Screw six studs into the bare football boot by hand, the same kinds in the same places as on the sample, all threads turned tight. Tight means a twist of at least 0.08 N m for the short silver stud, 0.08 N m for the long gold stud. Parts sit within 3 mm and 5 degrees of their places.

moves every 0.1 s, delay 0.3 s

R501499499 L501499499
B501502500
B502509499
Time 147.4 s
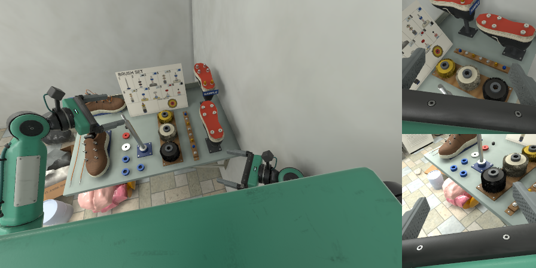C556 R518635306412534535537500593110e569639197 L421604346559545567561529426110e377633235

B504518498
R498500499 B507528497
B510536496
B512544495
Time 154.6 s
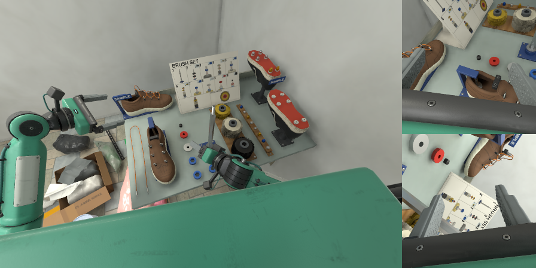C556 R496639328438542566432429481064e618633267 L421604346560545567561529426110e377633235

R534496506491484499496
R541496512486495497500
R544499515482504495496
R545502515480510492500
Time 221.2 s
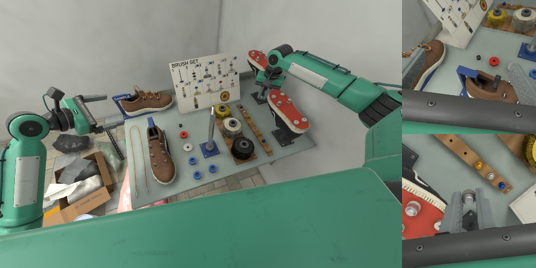C556 R576637398500600500401500513017e626576319 L421604346560545567561529426110e377633234

R524499510501439499500e499495503
R524498509501439499500
R524499507500439499500
R524499507500439499500
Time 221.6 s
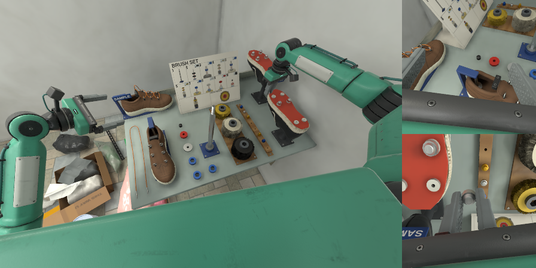C556 R584636404500600500426500432017e626573319 L421604346559545567561529426110e377633234

R524499508501440499500
R525499508501439499500e498495504
R524499507501439499500
R522498506500439499500
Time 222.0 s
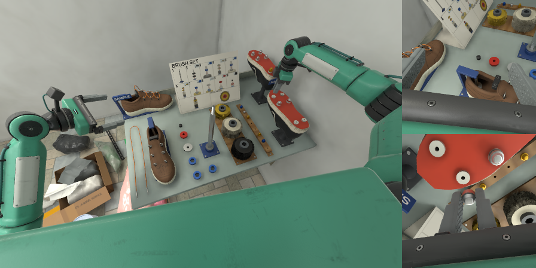C556 R595636408500600500505500400017e627572319 L421604346559545567561529426110e377633234

R519500505500439499500
R513501504500439499500
R508502502501444499500e497497504
R504501500501463499500e498498503
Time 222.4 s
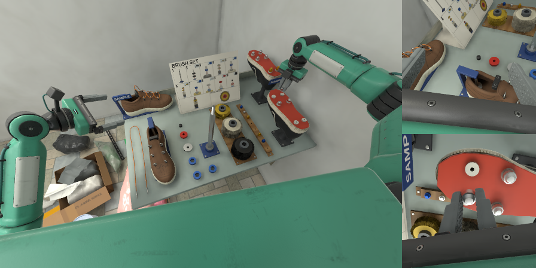C556 R604636411500600500580500439017e626571320 L421604346559545567561529426110e377633234

R502499499
hold
R499499499500500500500
hold
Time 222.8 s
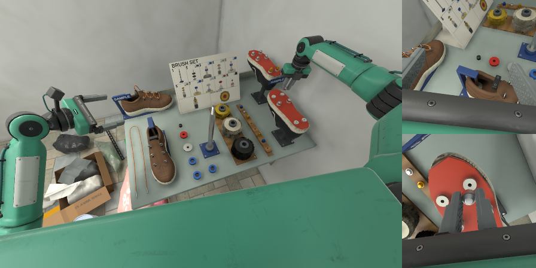C556 R608637412500600500600500500017e626570320 L421604346559545567561529426110e377633234

hold
R500505499
R500511499
R500513499
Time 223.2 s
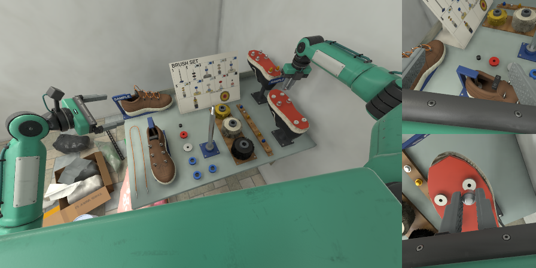C556 R608637412500600500600500500017e626570321 L421604346559545567561529426110e377633234

R499511499
R499508498
R499505498
R500503499
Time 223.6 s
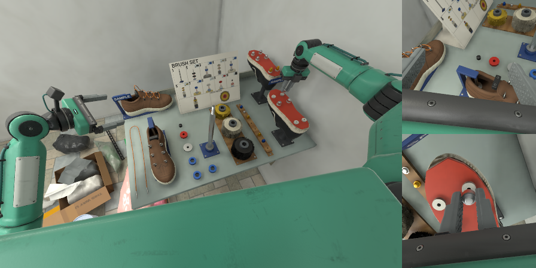C556 R608642413500600500600500500017e625572321 L421604346559545567561529426110e377633234

R500502499
R499501499
hold
hold
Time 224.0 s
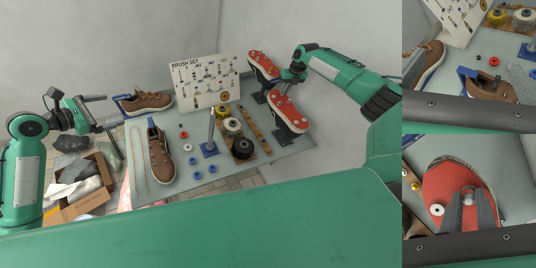C556 R608644413500600500600500500017e625574321 L421604346559545567561529426110e377633234

R500500499500525500500
R500500498500550501500
R500500498500561501500e498501501
R500500498500562501500
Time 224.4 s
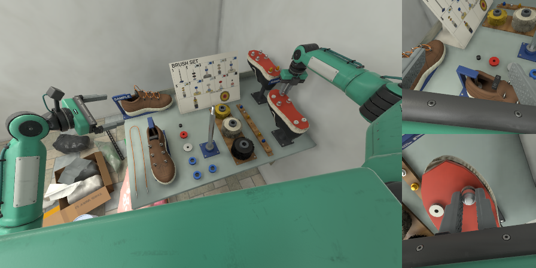C556 R608645413500600500599500488017e624574321 L421604346559545567561529426110e377633234

R500500498500563501500
R500500498500563501500
R500500498501562501500e499500501
R499500498501562501500
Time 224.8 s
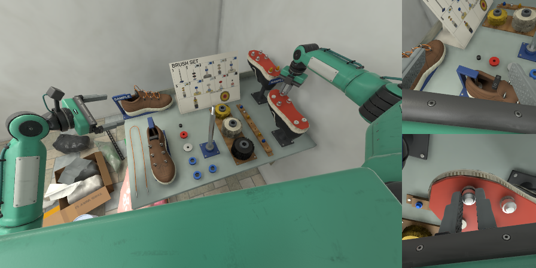C556 R608645412500600500553500415017e625574321 L421604346559545567561529426110e377633234

R499500498500562501500
R499500498500563501500
R499500498500562501500
R499500498500562501500e497501502
